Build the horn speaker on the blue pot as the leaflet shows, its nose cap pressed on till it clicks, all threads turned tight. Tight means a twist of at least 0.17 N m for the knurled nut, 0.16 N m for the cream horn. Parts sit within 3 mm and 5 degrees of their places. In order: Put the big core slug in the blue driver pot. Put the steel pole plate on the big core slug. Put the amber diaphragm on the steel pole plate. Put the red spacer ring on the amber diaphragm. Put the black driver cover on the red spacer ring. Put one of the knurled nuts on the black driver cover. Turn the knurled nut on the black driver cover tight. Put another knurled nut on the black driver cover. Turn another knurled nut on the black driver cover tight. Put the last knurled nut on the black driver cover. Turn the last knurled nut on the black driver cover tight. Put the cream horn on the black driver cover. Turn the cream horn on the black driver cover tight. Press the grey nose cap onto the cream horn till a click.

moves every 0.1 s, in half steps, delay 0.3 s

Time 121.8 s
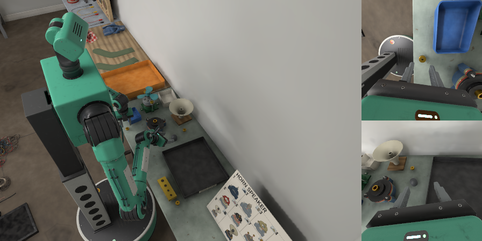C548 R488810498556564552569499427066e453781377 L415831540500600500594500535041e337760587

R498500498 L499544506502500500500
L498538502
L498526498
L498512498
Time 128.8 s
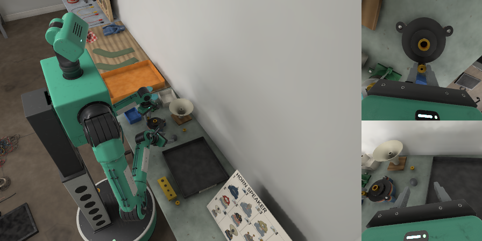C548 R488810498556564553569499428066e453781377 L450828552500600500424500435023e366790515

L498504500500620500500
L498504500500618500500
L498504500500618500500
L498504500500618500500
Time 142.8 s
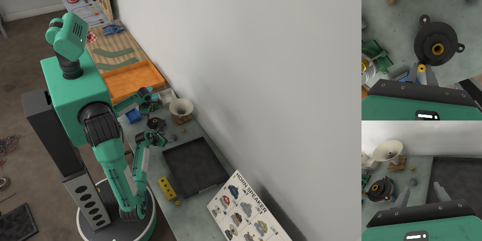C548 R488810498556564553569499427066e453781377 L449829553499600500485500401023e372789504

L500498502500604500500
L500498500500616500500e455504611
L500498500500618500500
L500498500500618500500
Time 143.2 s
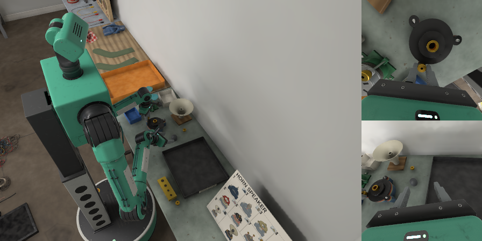C548 R488810498556564553569499428066e453781377 L449829553500600500447500415023e366790515

L500498500500620500500e474486618
L500498500500618500500
L498498500500618500500
L498498500500618500500
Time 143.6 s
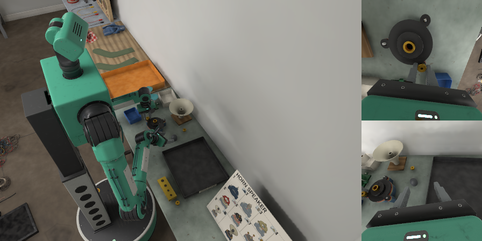C548 R488810498556564553569499428066e453781377 L449829553500600500402500483023e359789538

L498498500500618500500
L498498500500618500500
L498498500500620500500
L498498500500620500500
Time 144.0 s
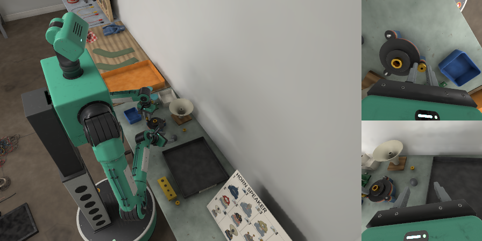C548 R488810498556564553569499427066e453781377 L450829553500600500421500561023e357783559

L498498500500618500500
L496498499500618500500
L496498499500618500500
L496498499500618500500
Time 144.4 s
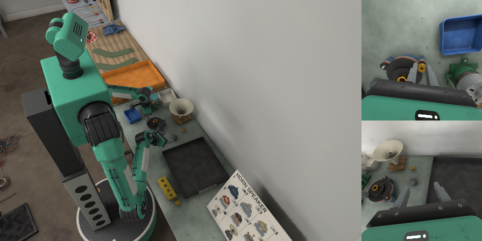C548 R488810498556564553569499427066e453781377 L450829553500600500493500600023e360775576

L496498499500616500500
L498498500500618500500
L498498502502618500500
L498498502502618500500
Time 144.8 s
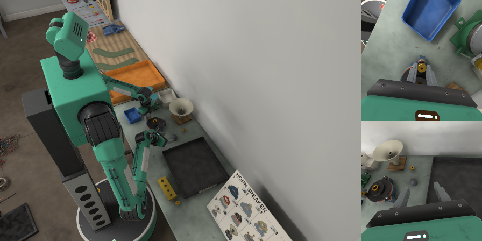C548 R488810498556564552569499427066e453781377 L450829553500600500569500572023e364766589

L498498502502618500500
L498498502502618500500
L498498502500620500500
L498498502500620500500
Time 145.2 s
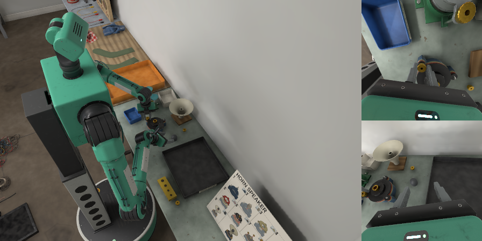C548 R488810498556564553569499427066e453781377 L449829553500600499600500498023e369758597

L498498502502592500500
L498498502502548500500
L500498500500514500500
hold
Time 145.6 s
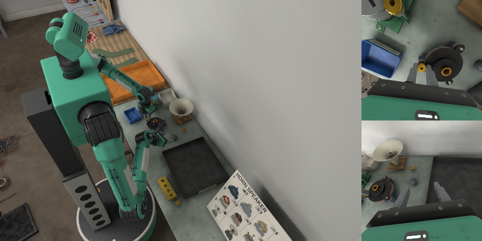C548 R488810498556564552569499427066e453781377 L449829553500600499569500428023e375751603

hold
hold
L500498500500500498510
L500498500500500498508
L498498500500500500500
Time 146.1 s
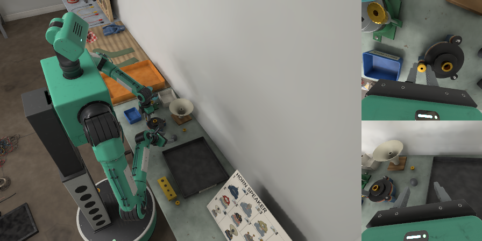C548 R488810498556564553569499428066e453781377 L449829553500600499564500424023e375751603

hold
L498498498502476500500
L498498498502432500500
L498500498500400500500
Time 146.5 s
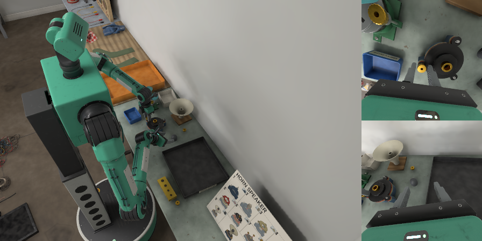C548 R488810498556564552569499427066e453781377 L449829553500600499564500424031e375751603

L498500498500388500500
L498498498500388500500
L500498498500388500500
L500498500500388500500
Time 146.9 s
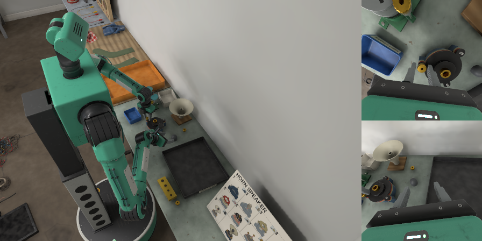C548 R488810498556564552569499428066e453781377 L449829553500600500594500465031e371756599

L498500498502386500500
L498498498502386500500
L498498498502386500500e474542450
L498498500500388498500
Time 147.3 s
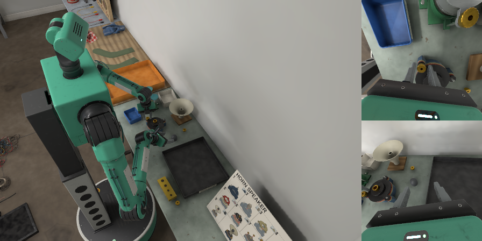C548 R488810498556564552569499428066e453781377 L449829553500600499590500544031e366763593

L498500498500388498500
L500498498500388500500
L500498498500388500500
L500500500502386500500
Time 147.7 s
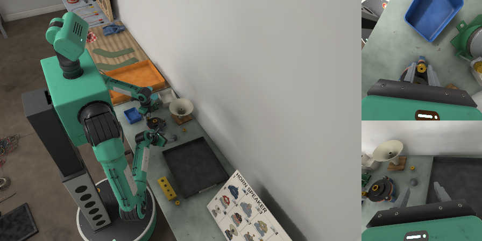C548 R488810498556564553569499428066e453781377 L449829553500600500530500596031e361771582

L498500500502388500500
L498498498500388500500
L498498498500388500500
L498498498500386500500
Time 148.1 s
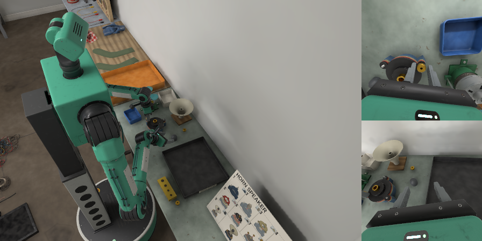C548 R488810498556564552569499427066e453781377 L450829553500600500451500587031e358779567

L498500500502386500500
L498498500502388500500
L500498498502386500500
L500498498500386500500e526516397
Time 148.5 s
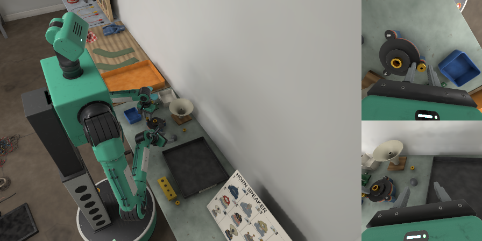C548 R488810498556564552569499427066e453781377 L449829553500600499403500524031e357787547

L500500498500386500500
L498498500502388500500
L498498500502388500500e540498396
L500498500502388500500
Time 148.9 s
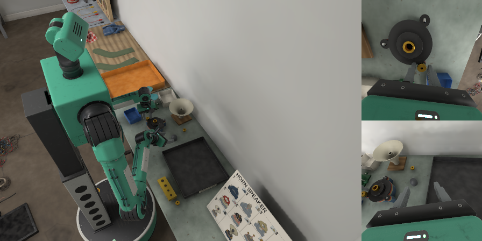C548 R488810498556564553569499427066e453781377 L449829553500600499416499445031e363790525

L500498500502388500500e538492430
L498498498502412500500e514496474
L498498502502454500500
hold
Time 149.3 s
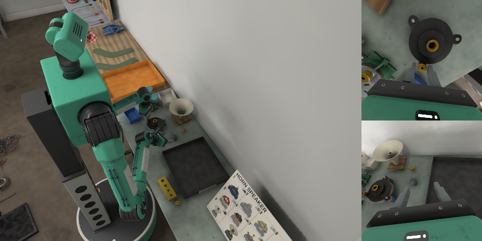C548 R488810498556564553569499427066e453781377 L449829553500600499481499402031e371789506

L500500500
hold
L500498498500500500469
L498498500
